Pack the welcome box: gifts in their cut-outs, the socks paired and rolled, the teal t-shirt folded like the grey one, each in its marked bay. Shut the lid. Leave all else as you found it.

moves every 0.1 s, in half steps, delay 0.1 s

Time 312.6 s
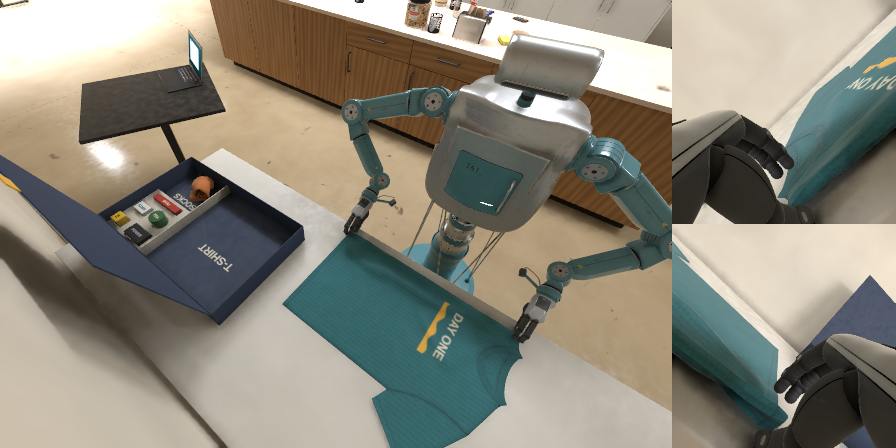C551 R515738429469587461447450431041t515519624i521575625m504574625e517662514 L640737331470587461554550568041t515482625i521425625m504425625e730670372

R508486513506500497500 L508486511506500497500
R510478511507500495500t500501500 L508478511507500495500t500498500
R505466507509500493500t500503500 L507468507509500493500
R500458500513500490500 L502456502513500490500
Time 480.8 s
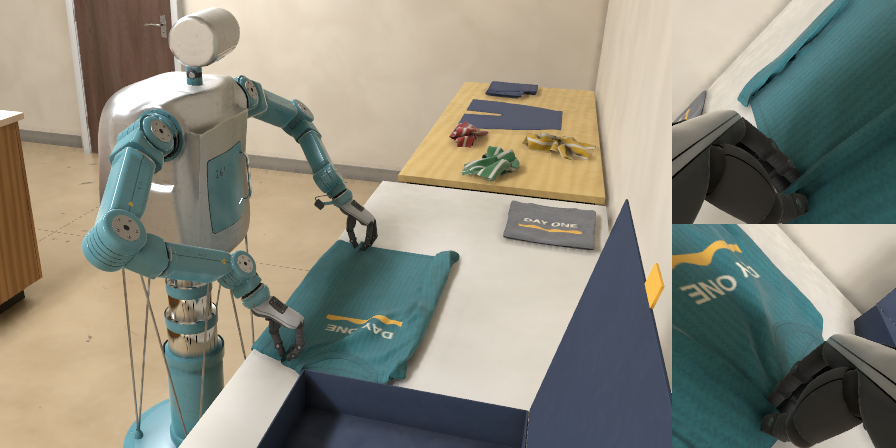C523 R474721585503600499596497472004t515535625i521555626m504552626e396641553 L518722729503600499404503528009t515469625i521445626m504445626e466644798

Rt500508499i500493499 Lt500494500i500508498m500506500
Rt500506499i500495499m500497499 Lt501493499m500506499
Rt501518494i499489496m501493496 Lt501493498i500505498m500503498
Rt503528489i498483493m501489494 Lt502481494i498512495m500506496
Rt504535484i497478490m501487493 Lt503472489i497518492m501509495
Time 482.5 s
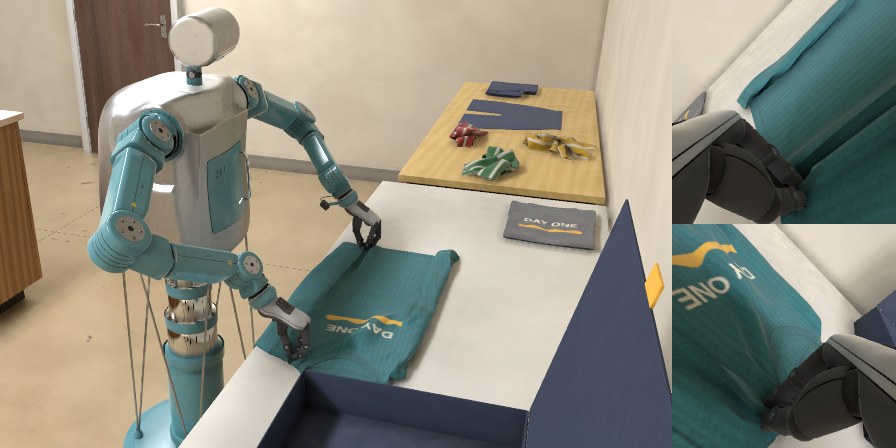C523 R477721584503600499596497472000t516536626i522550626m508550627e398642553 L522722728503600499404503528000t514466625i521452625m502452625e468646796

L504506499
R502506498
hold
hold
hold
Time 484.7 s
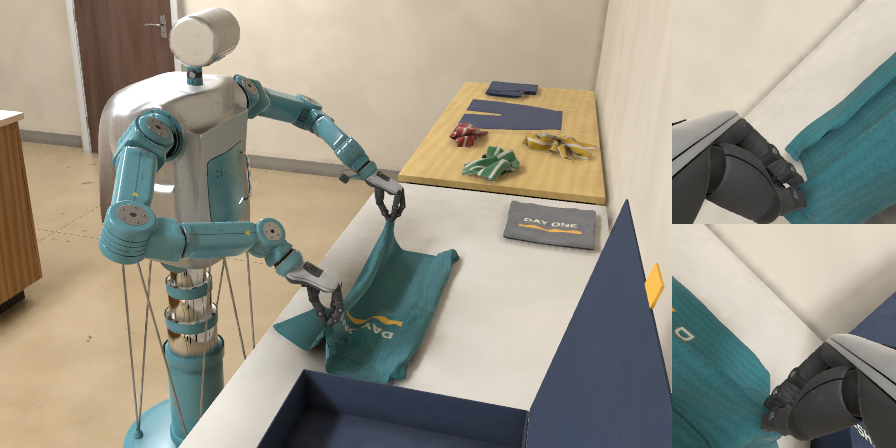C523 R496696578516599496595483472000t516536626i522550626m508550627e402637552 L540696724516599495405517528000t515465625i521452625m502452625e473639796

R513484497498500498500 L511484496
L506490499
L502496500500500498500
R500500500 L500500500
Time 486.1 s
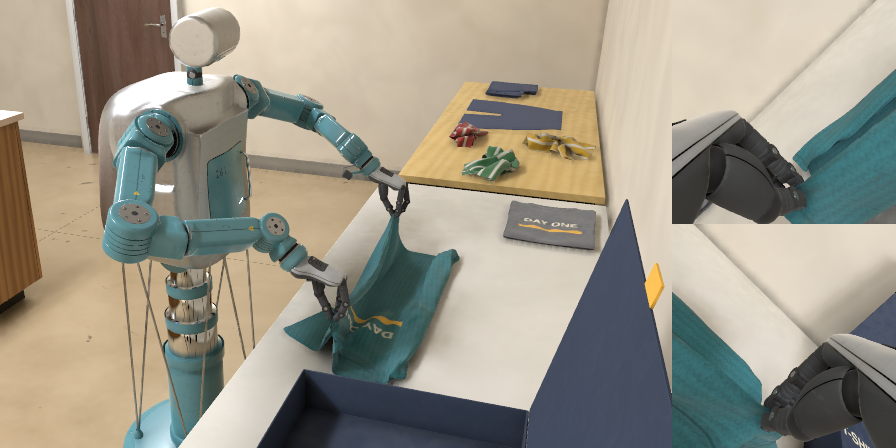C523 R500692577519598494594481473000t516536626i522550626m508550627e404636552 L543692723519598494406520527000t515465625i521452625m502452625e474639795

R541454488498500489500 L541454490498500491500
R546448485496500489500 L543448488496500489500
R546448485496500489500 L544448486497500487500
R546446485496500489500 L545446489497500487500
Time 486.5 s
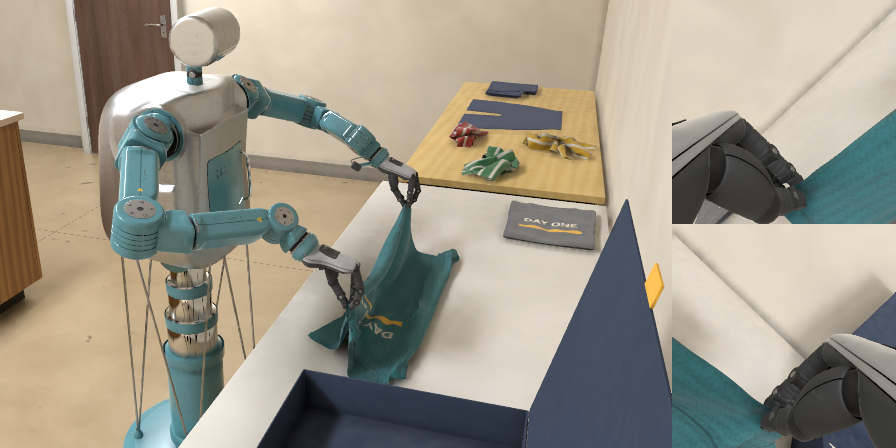C523 R507684575525597493593474473000t516536626i522550626m508550627e408634552 L550684721524597493407525527000t515465625i521452625m502452625e477638793

R546446487496500489500 L545448489498500489500
R546448487496500489500 L543448488496500489500
R546448485497500487500 L543448488497500487500
R546448487498500487500 L544446486497500487500
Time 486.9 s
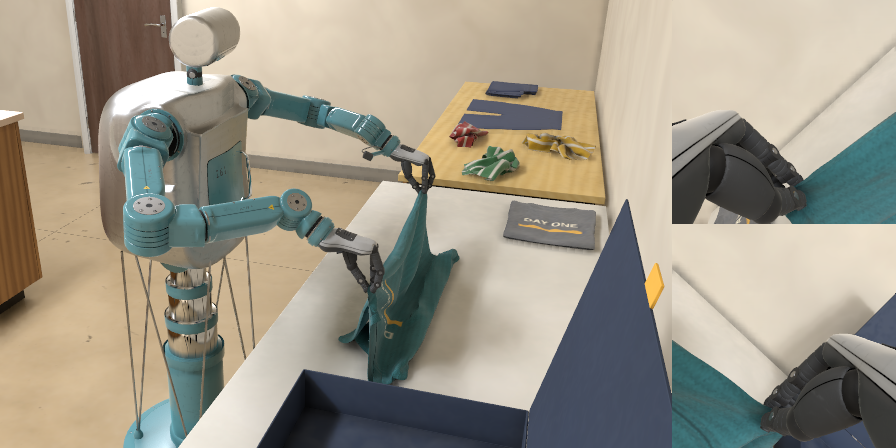C523 R518671571533594490590466474000t516536626i522550626m508550627e413633553 L561671718533594490410534526000t515465625i521452625m502452625e481637789

R546446487497500487500 L544446486497500487500
R546446487497500487500 L543446488497500487500e522486482
R544446486497500487500e525486505 L543446490497500487500
R541444488495500485500 L541444488495500485500
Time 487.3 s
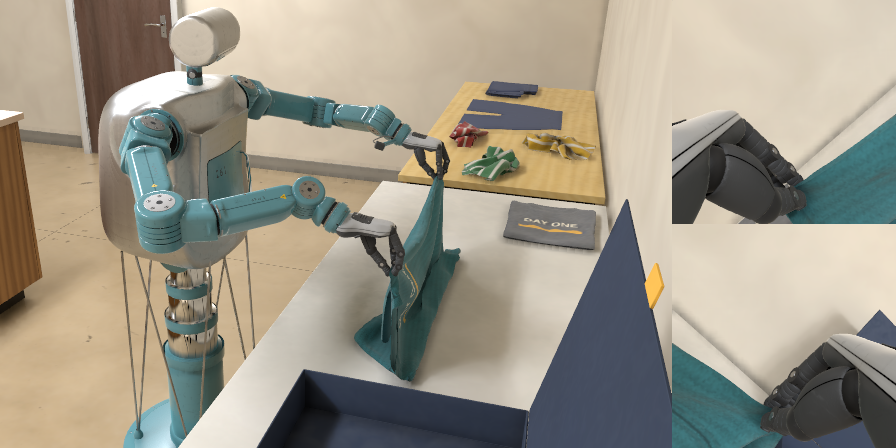C523 R527661569540591488587458475000t516536626i522550626m508550627e419632554 L570661715540591488413542526000t515465625i521452625m502452625e486636785

R539442488495500485500 L539444488495500485500
R539444490495500485500 L539442490495500485500
R539442488495500485500 L541442490495498485500
R541442488495500483500 L541444490495500485500
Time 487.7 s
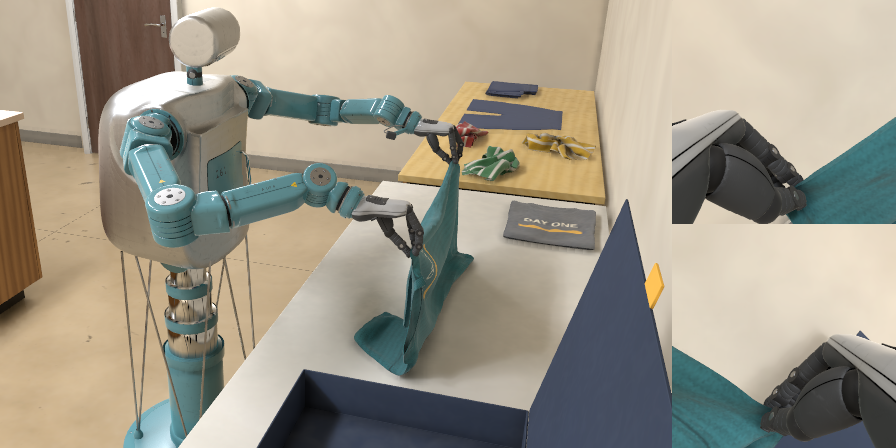C523 R538647566551585485582447477000t516536626i522550626m508550627e424629555 L580647712551585485418553524000t515465625i521452625m502452625e489634781

R539444488495500483500 L541444490497500483500
R539444488495500485500 L541442488497500483500
R541442488495500485500 L539444488495500485500
R541444488497500485500 L539444490495500485500
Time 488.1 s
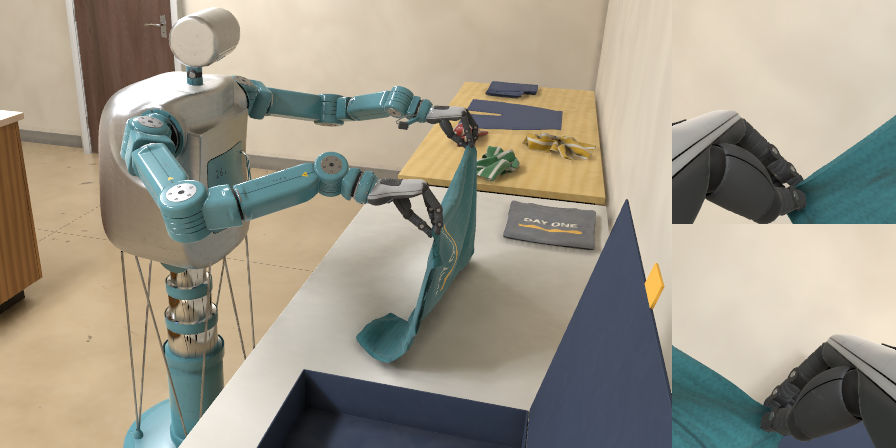C523 R547635563560578483575438479000t516536626i522550626m508550627e430628558 L589635710560578483425562522000t515465625i521452625m502452625e494632775

R539444488495500485500e530482514 L541444490495500485500
R539444488495500483500e529482516 L541442490495500483500
R539442488495500483500 L539442490495500483500
R539442490497500485500 L537442489497500485500
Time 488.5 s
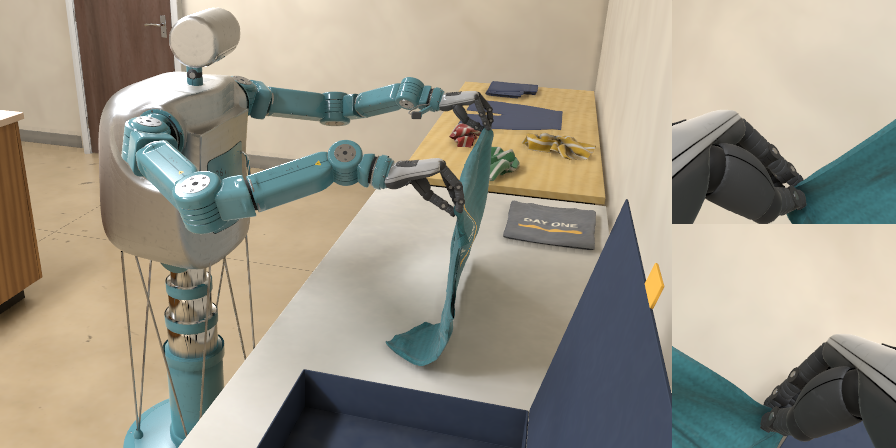C523 R556623560568570480568429481000t516536626i522550626m508550627e437624561 L598623707568570480432571520000t515465625i521452625m502452625e498629769

R537442489495500485500 L537442489497500487500
R537440489495500485500 L537440489495500485500
R537440489497500487500 L537440489495498485500
R537440491497500487500 L537442489497498485500
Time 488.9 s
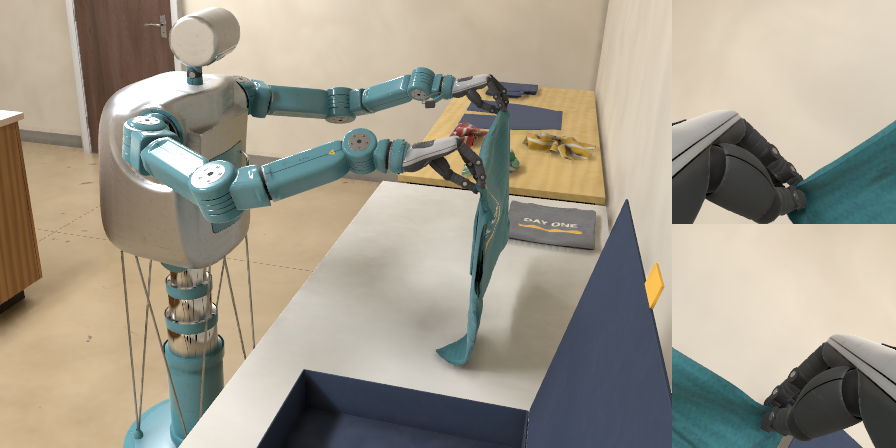C523 R564610558576562479560421483000t516536626i522550626m508550627e444620566 L606610705575562478440578518000t515465625i521452625m502452625e501625761

R535442491495502485500 L535442491497500487500
R531448490497502487500 L533446490497500487500
R528454491496500489500 L528452491496500489500
R522464492498500491500 L520466494498500491500
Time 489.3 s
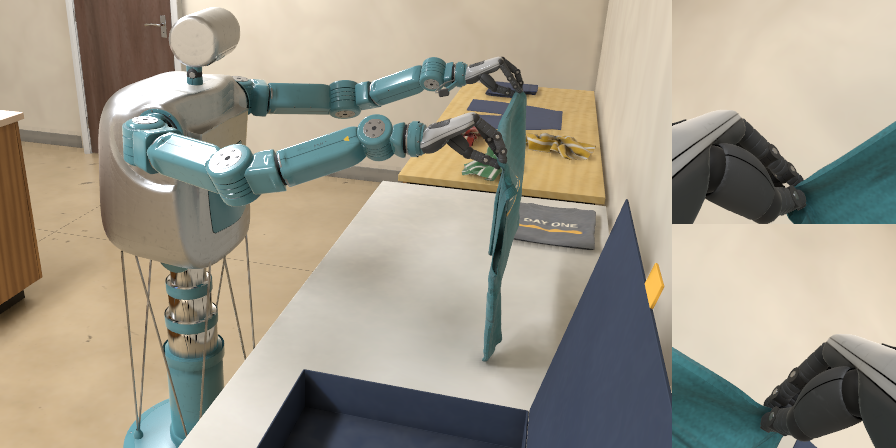C523 R572598556581554477552416485000t516536626i522550626m508550627e452614574 L614597703581554477448584515000t515465625i521452625m502452625e504618751

R515476495499500494500 L515476497497500493500
R507486497499500496500 L508488500
hold
L500498500
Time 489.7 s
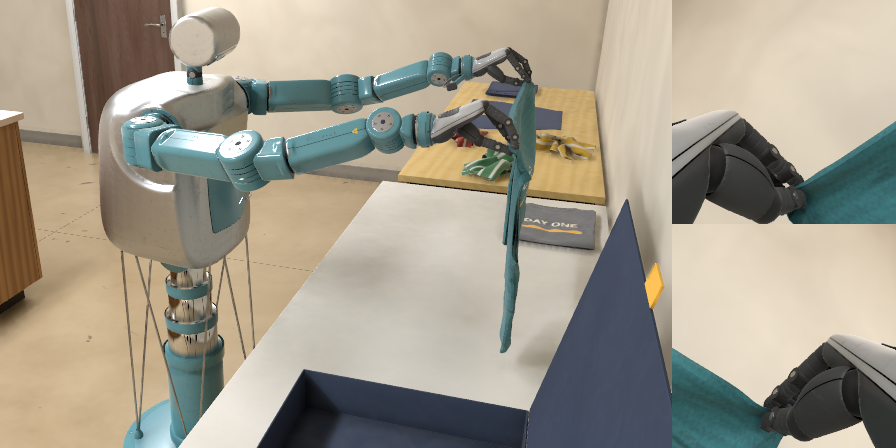C523 R576592555583550476548413486000t516536626i522550626m508550627e455610579 L618592702583550476452587514000t515465625i521452625m502452625e505613746

hold
hold
hold
hold
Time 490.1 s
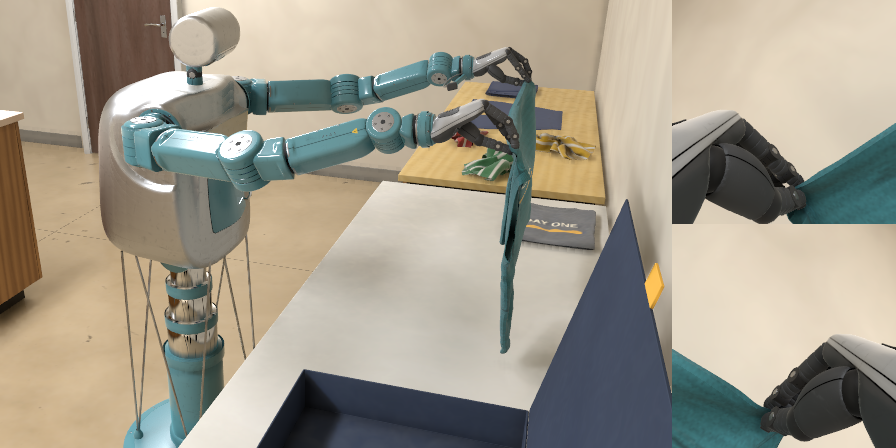C523 R576592555583550476548413486000t516536626i522550626m508550627e456610579 L618592701583550476452587514000t515465625i521452625m502452625e505613746

hold
hold
hold
hold
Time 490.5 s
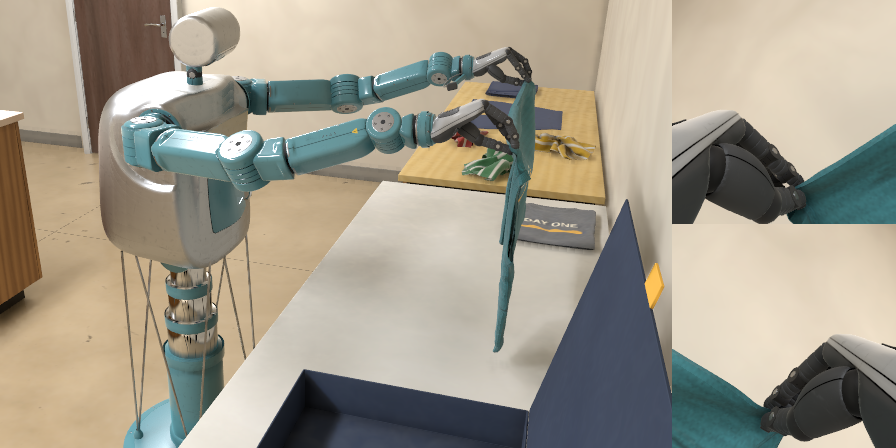C523 R576592555583550476548413486000t516536626i522550626m508550627e456610579 L618592701583550476452587514000t515465625i521452625m502452625e505613746

hold
hold
hold
hold
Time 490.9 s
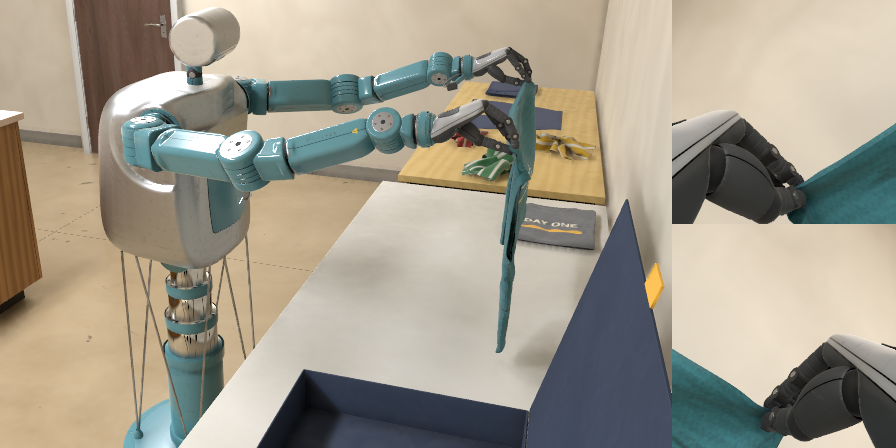C523 R576592555583550476548413486000t516536626i522550626m508550627e455610579 L618592701583550476452587514000t515465625i521452625m502452625e505613746

hold
hold
hold
hold
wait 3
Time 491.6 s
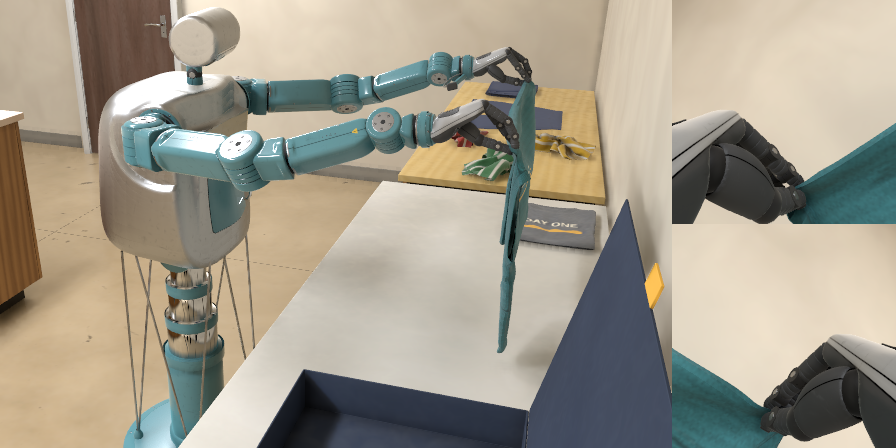C523 R576592555583550476548413486000t516536626i522550626m508550627e455610579 L618592701583550476452587514000t515465625i521452625m502452625e505613746

hold
hold
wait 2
R493506496 L494506507
R485516493500500502500 L491516514502500500500
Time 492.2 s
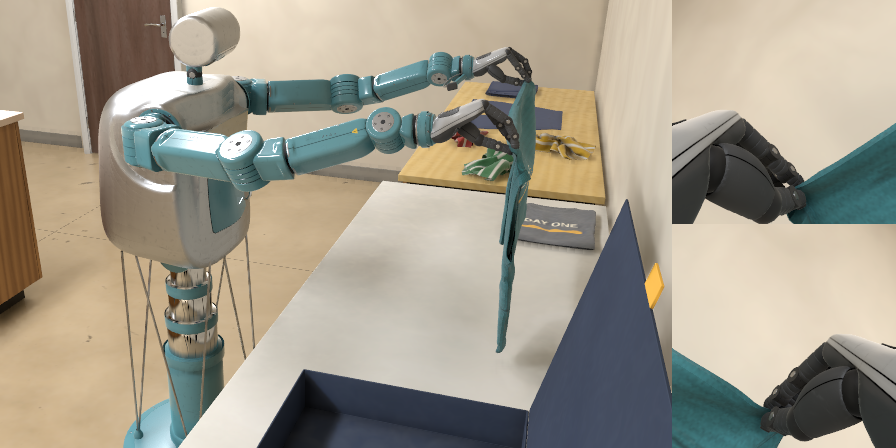C523 R576592555583550476548413486000t516536626i522550626m508550627e455610579 L618592701583550476452587514000t515465625i521452625m502452625e505613746

R483532494501500504500 L489532516502500502500
R484544497501500504500 L487544512501500504500e496528532
R486554499501500504500 L490556508501500506500
R488556500503500507500 L491558506503500507500
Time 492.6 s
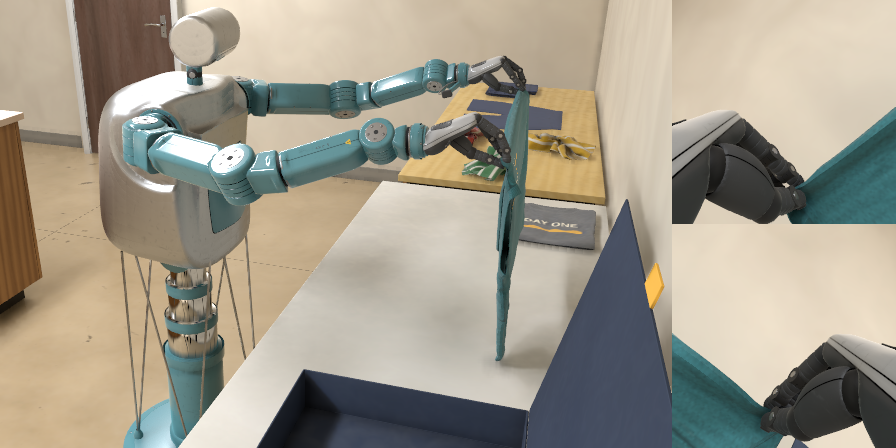C523 R572599554582552476550415486000t516536626i522550626m508550627e452615574 L615599704582552476450585514000t515465625i521452625m502452625e504618751

R488556500503500507500e483524482 L489556504503500507500
R485554503501500506500e481524482 L487554505503500507500
R481554504500500508500e477528483 L482552507502500509500
R476552507502500509500 L476550509502500509500
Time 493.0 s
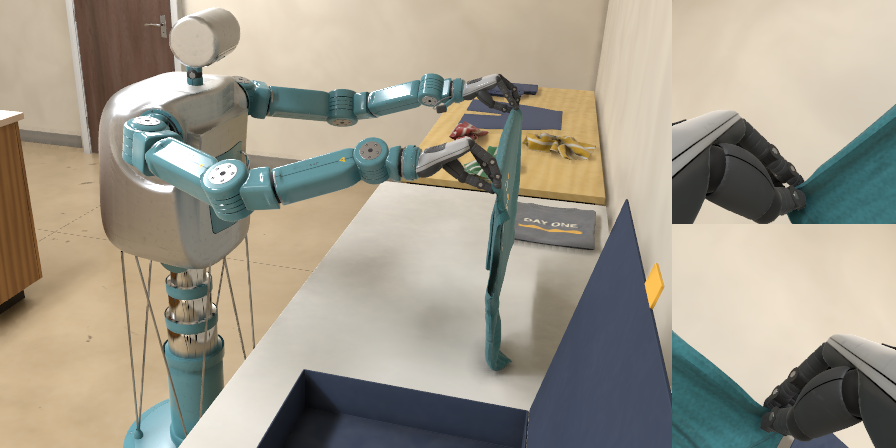C523 R569612554579556477554417485000t516536626i522550626m508550627e448622570 L613612705579556477446583516000t515465625i521452625m502452625e502625756

R472550507502500509500 L472550509502500509500
R472550507503500507500 L474552509502500509500
R474548507503500507500 L474550509503500507500
R472550507502500509500 L474550509503500507500
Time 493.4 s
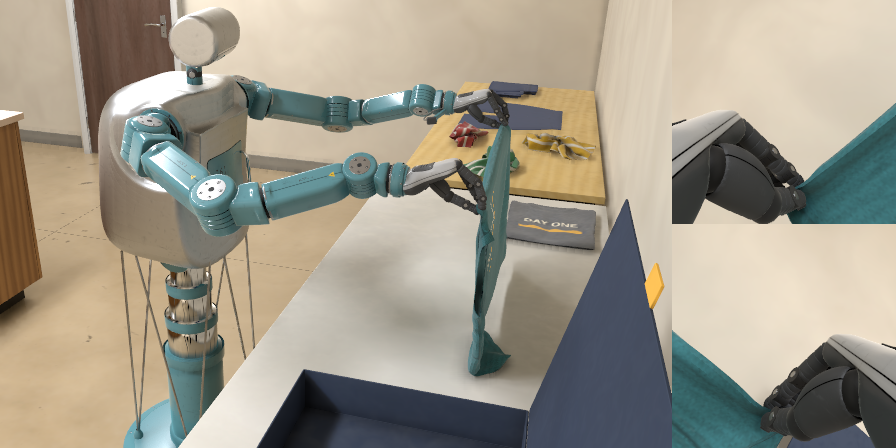C523 R563623556576561478559421483000t516536626i522550626m508550627e443628567 L607623707576562478441579517000t515465625i521452625m502452625e499632761

R469546510502500509500 L469546510502500509500
R465542509502500509500 L465542509502500509500
R461540510502500509500 L461540510502500509500
R459540510502500509500 L461540512502500509500
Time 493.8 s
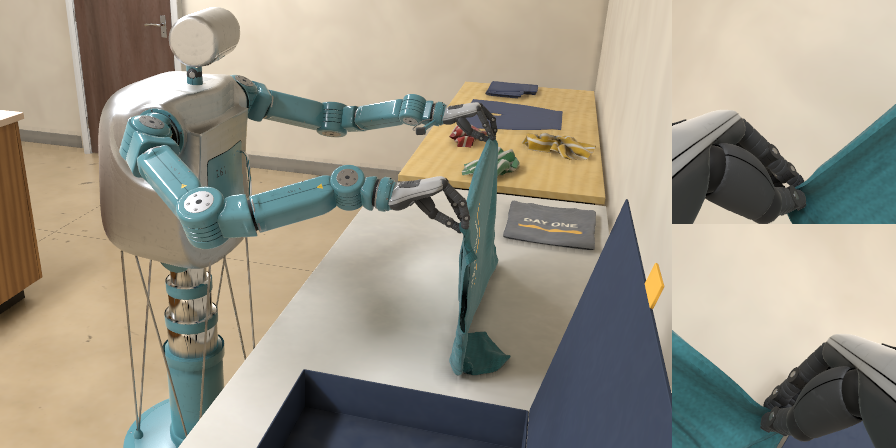C523 R556632558572566479564425482000t516536626i522550626m508550627e436634563 L600633709572566479437575518000t515465625i521452625m502452625e496637767

R459540510502500509500 L460540514502500509500
R461540510502500509500e465508483 L461540512503500507500
R461540512503500507500e465506483 L461540510503500507500e479508534
R461540512503500507500e466508485 L461540512502500509500
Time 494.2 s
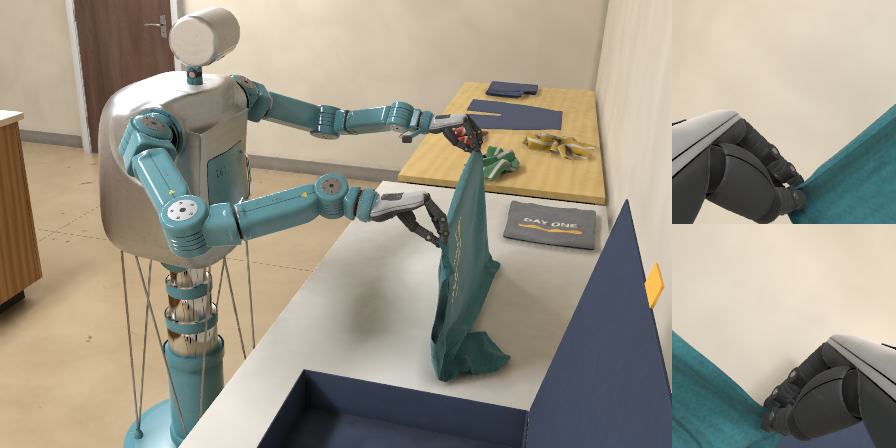C523 R548641560568571480568429480000t516536626i522550626m508550627e429637560 L591641712569570481433571520000t515465625i522452625m502452625e491641774

R459540510502500509500e466508487 L461538512502500509500
R459538510502500509500 L459538512502500509500
R459540510502500509500 L459540512502500509500
R461538510502500509500 L461540512502500509500
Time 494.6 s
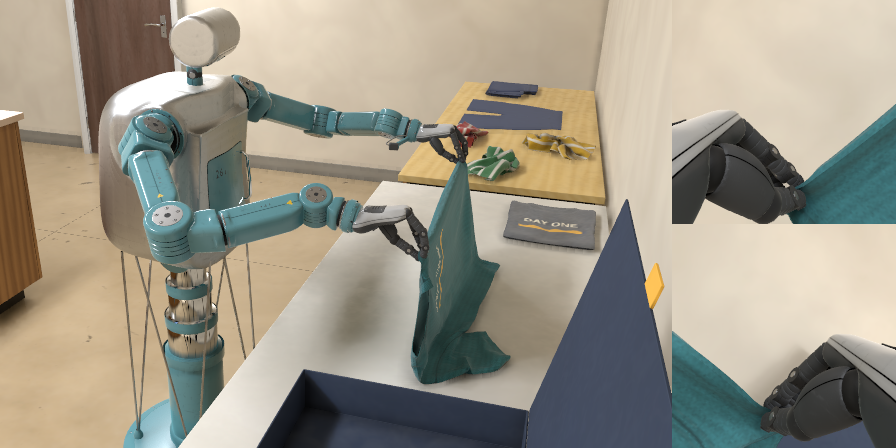C523 R539650563564574482571433479000t516536626i522550626m508550627e421639557 L582650714564575482428567521000t515465625i522452625m502452625e486642781

R465534509502500509500 L465536511503500507500
R469530510501498506500 L470530508501500506500
R476524505501500504500 L478522508501500506500
R483516503501500504500 L485516505
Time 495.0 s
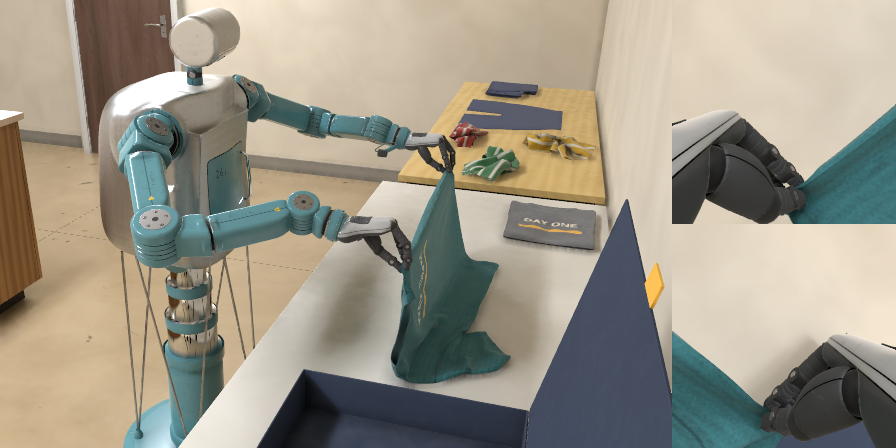C523 R532657565560578483575437479000t516536626i522550626m508550627e415640555 L575657716560578483425563521000t515465625i522452625m502452625e481644786

R491508502 L491508502
hold
hold
hold
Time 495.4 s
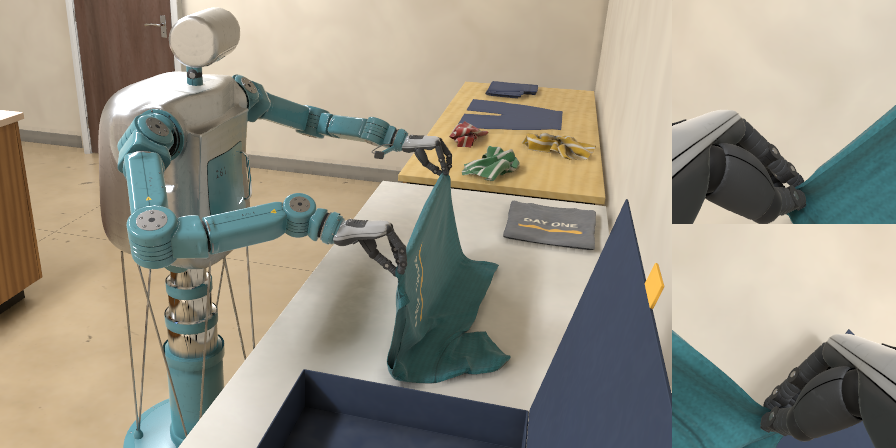C523 R530659565559579483576438478000t516536626i522550626m508550627e414640555 L573659717560578483425562521000t515465625i522452625m502452625e480644787

hold
hold
hold
hold
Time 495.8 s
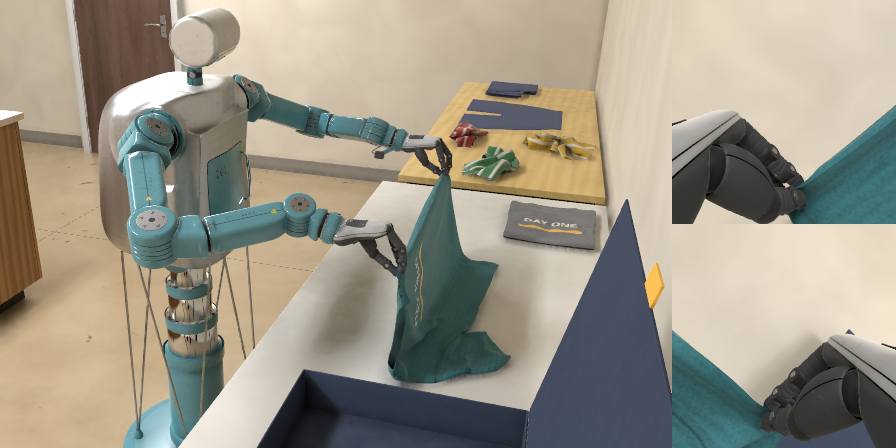C523 R530659566559579483576438478000t516536626i522550626m508550627e414640555 L573659717560578483424562521000t515465625i522452625m502452625e480644787

hold
hold
hold
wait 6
R491504502 L491504504502500502500
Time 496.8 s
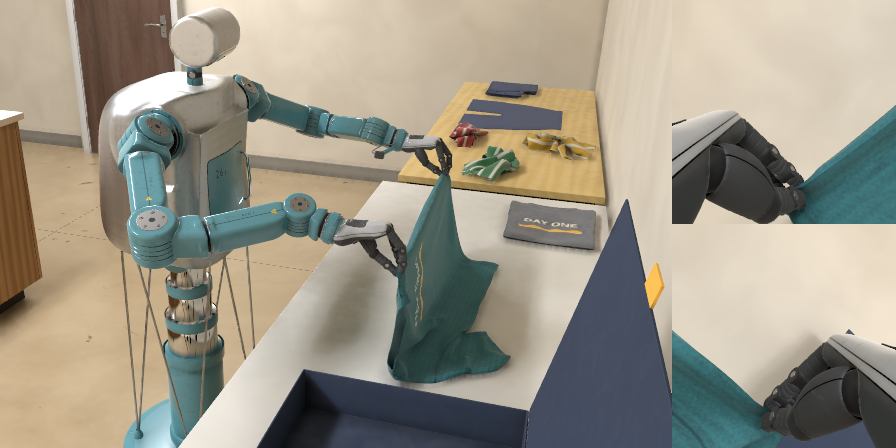C523 R530659566559579483576438478000t516536626i522550626m508550627e414640555 L573659717560578483424562521000t515465625i522452625m502452625e480644787

R481508504502500502500 L480510506
R468514508501500504500 L467514510501500504500
R459518510501500504500 L461518510501500504500
R459526512501500504500 L461526512501500504500
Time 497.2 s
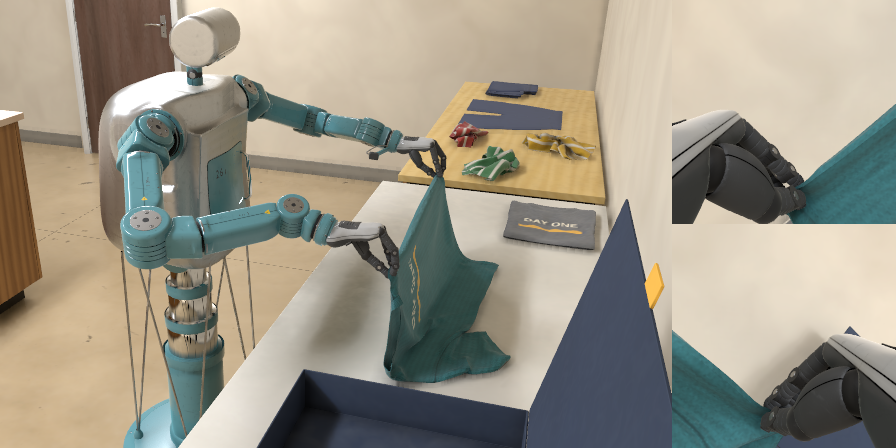C523 R525661567558580484577440478000t516536626i522550626m508550627e411640554 L568661718558580484423560522000t515465625i522452625m502452625e478644789

R461530510501500504500 L461532510501500504500
R463534509501500504500 L463534511501500504500
R463534509 L465534511
R465534509499500504500 L465534511502500502500
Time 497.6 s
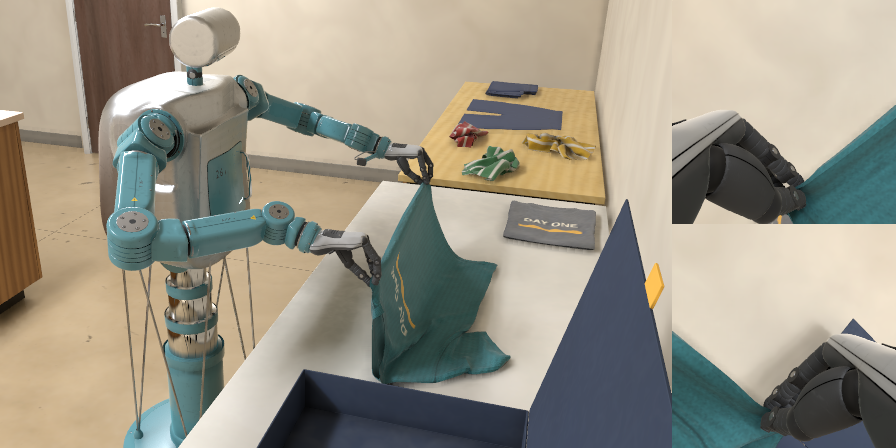C523 R517668569556582484578442477000t516536626i522550626m508550627e404640553 L560668721556582484421558522000t515465625i522452625m502452625e473644794

R465534509 L465534511501500504500
R465536509502500502500 L465534511
R463536511502500502500e476494497 L465536511502500502500
R463534509501500504500 L463536509502500502500
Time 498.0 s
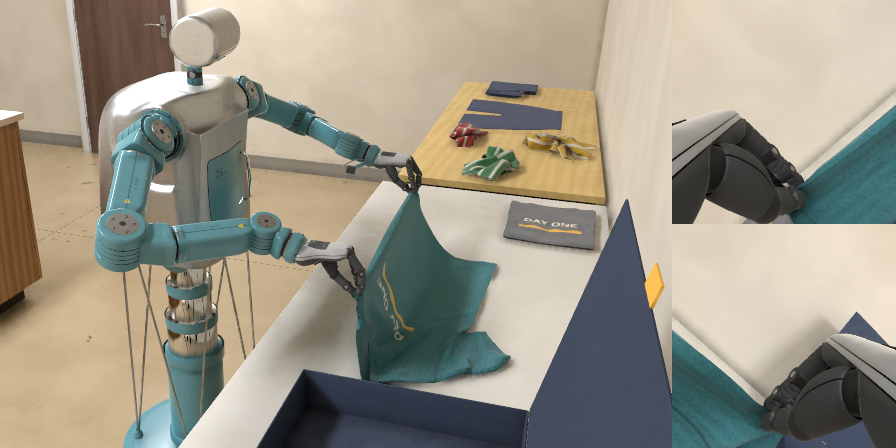C523 R509675571554583485579444477000t516536626i522550626m508550627e398641553 L553675723554583485420556523000t515465625i522452625m502452625e468644797

R463534509501500504500 L465534509501500504500e483492515
R465536509 L465534511e485488515
R465536511502500502500 L465536511502500502500e483492515
R463534509501500504500 L463536511e482498511
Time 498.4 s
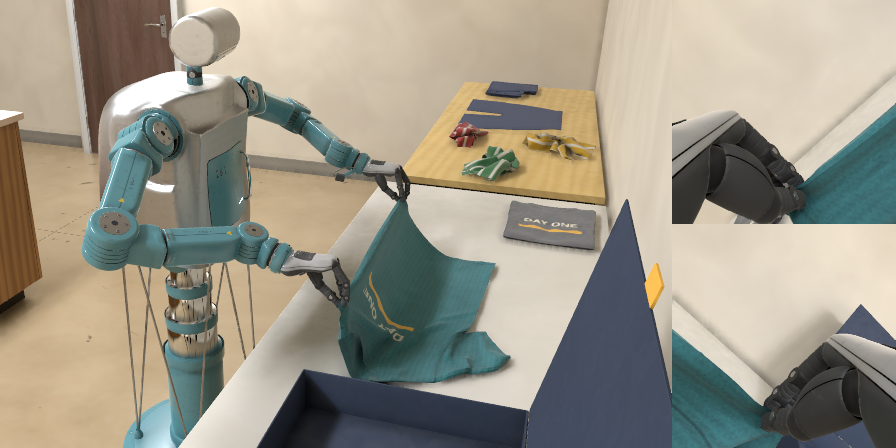C523 R502683574552584485581445477000t516536626i522550626m508550627e394640552 L545683725552584485419554523000t515465625i522452625m502452625e464643800

R463534509 L465534511501500504500e482498511
R465536509 L465534511
R465536509500500502500 L465534511
R463534511501500504500 L465536511502500502500
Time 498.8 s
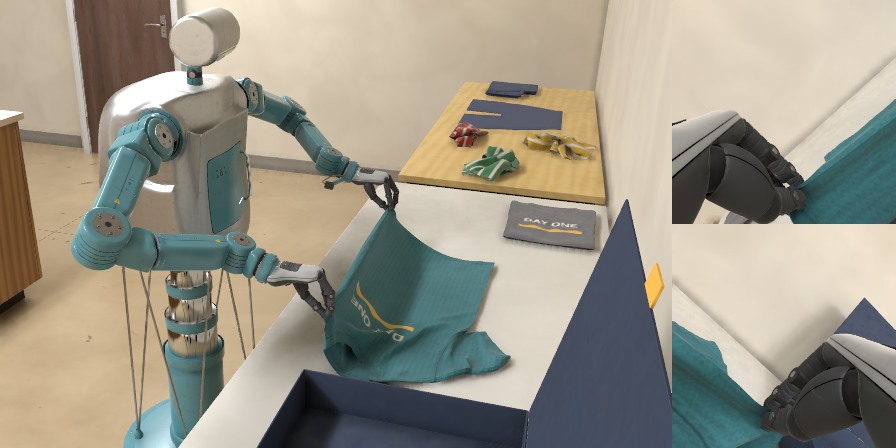C523 R495689576551585486581447477000t516536626i522550626m508550627e389640553 L538689727551585486418553523000t515465625i522452625m502452625e460643802

R463534511 L465536511
R465536511 L463536511502500502500
R465536509500500502500 L463534511
R463536509501500504500 L465534509499500504500
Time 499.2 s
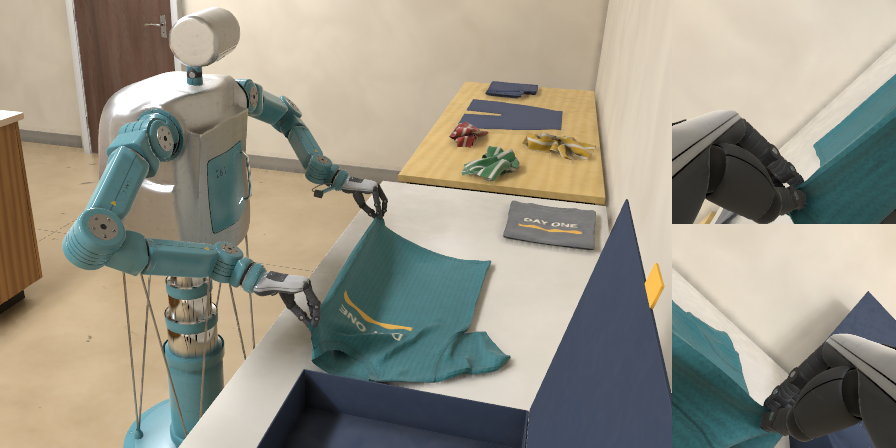C523 R486698578550586486582448476000t516536626i522550626m508550627e386641553 L529698730550586486418551524000t515465625i522452625m502452625e456643804

R463536509 L465534509
R463534509 L465536511
R463534511 L463536511502500500500
R463536511 L463536511
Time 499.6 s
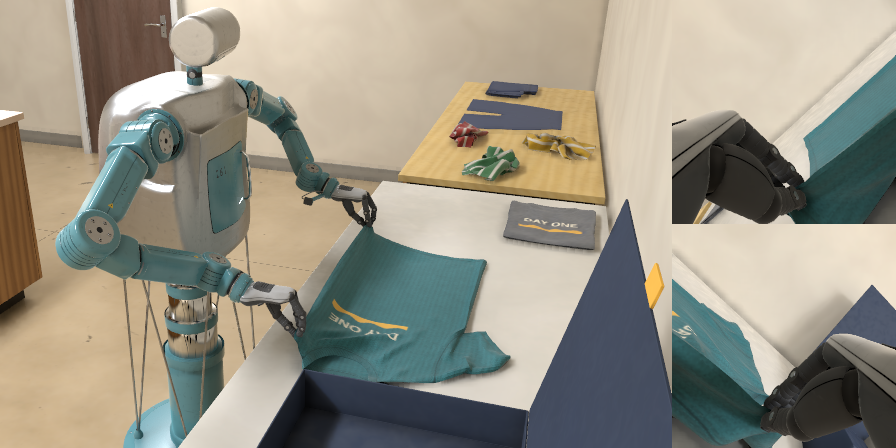C523 R478705580548587486583450476000t516536626i522550626m508550627e383642554 L522705732548586486417550524000t515465625i522452625m502452625e453644805

R465536511 L463536511
R465534509 L465536511
R465534509 L465534511
R468534508 L469532510
